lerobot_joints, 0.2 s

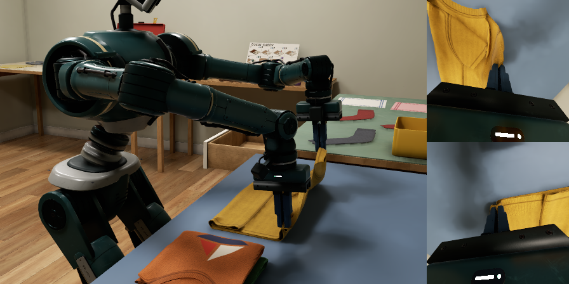R joints 95 33 -110 92 -92 69 -30, 510 -151 846, 11 -1 -99, -99 0 -11, 4. L joints 79 36 -72 93 76 -98 -36, 518 166 934, 11 1 -99, 99 0 11, 3. Torso joints 354. Base. Camera 746 -1079 1262, -38 89 -25, 92 40 1
{"right_j1.pos": 94.7, "right_j2.pos": 32.9, "right_j3.pos": -110.4, "right_j4.pos": 92.3, "right_j5.pos": -92.3, "right_j6.pos": 69.2, "right_j7.pos": -29.9, "right_grip.pos": 3, "left_j1.pos": 78.7, "left_j2.pos": 35.7, "left_j3.pos": -72.1, "left_j4.pos": 92.9, "left_j5.pos": 75.9, "left_j6.pos": -98.2, "left_j7.pos": -36.0, "left_grip.pos": 3, "t1.pos": 353.7, "forward.pos": 0.0, "left.pos": 0.0, "turn_left.pos": 0.0}

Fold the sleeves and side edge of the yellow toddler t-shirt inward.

{"right_j1.pos": 95.1, "right_j2.pos": 33.7, "right_j3.pos": -111.1, "right_j4.pos": 94.9, "right_j5.pos": -95.2, "right_j6.pos": 67.9, "right_j7.pos": -27.2, "right_grip.pos": 2, "left_j1.pos": 77.8, "left_j2.pos": 38.0, "left_j3.pos": -72.0, "left_j4.pos": 98.9, "left_j5.pos": 74.0, "left_j6.pos": -97.2, "left_j7.pos": -32.7, "left_grip.pos": 2, "t1.pos": 353.7, "forward.pos": 0.0, "left.pos": 0.0, "turn_left.pos": 0.0}
